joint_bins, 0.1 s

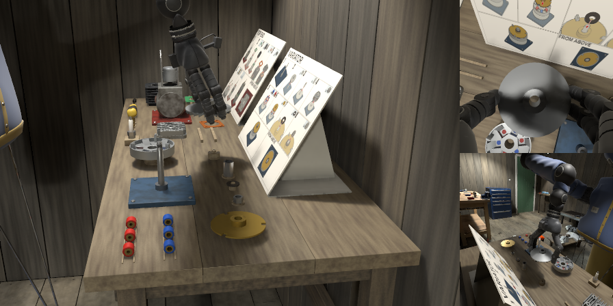R joints 114 14 -103 116 -70 1 -102, 664 127 151, 26 13 -96, 43 -90 0, 104, tips 0 -67 177, 15 59 178, -15 60 178. Torso joints 572. Base. Camera 827 -1050 456, -9 94 -34, 100 9 0

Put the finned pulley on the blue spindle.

129 136 127 134 128 128 126 148 128 128 128 128 128 128 128 128 128 128 128 128 128
